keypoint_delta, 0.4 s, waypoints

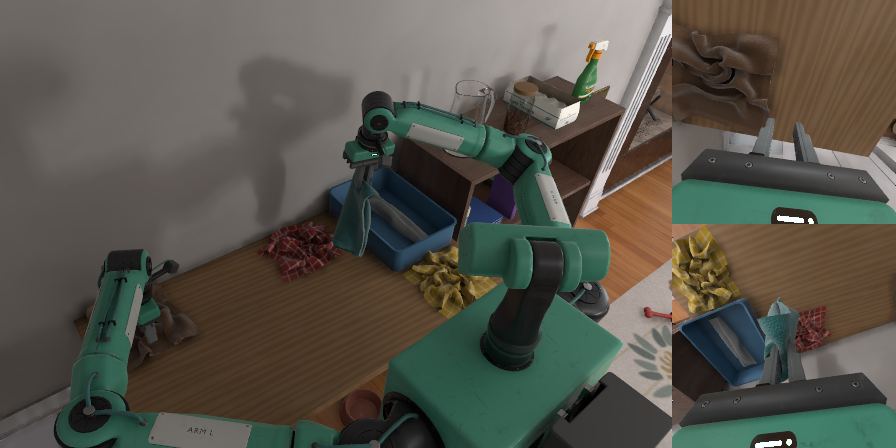R 96 817 1089, -10 99 9, -90 -5 -44, 11. L -383 1013 764, 0 100 0, 62 0 -78, 29. Base. Camera 1158, 3 66 75, 100 -4 0

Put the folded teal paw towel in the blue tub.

R477500428499500499521503486 L500500500 B500500500
